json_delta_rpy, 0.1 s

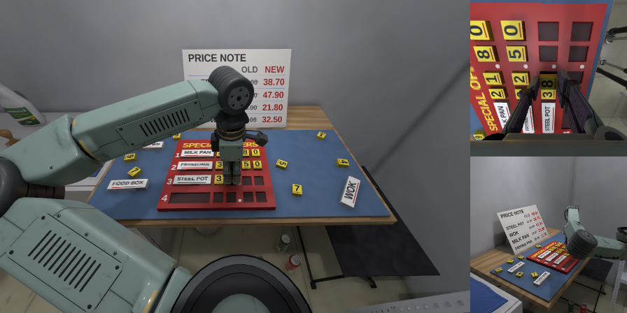R 550 39 68, 0 0 -100, -100 -9 0, 31. Base. Head 4 46. Camera 236 6 460, 69 5 -72, 8 -100 0

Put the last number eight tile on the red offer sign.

{"arm": {"position": {"x": -0.1, "y": -0.1, "z": -4.2}, "grip": 0.01}}
